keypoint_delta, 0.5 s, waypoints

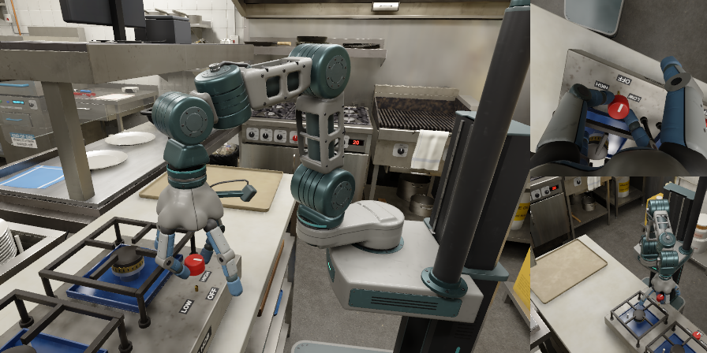R -119 363 457, 0 100 0, -60 0 -80, 26, tips 0 -23 155, 97 0 156, 0 22 156, -98 0 156. Base. Camera 1400, 1 39 92, 100 -2 0

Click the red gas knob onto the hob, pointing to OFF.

R500534500491500488509500512t500534478i500500500m500451458r500500500 B500500500
